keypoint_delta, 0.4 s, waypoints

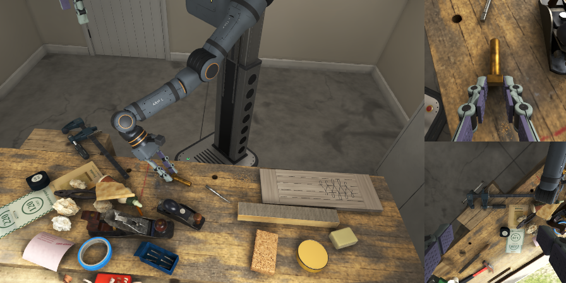R -365 331 791, 0 100 0, 65 0 -76, 106. L -120 765 592, 58 77 -26, -42 1 -91, 21. Camera 790, 2 72 70, 100 -3 0

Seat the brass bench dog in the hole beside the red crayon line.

R500500500 L490445497471522517456529504
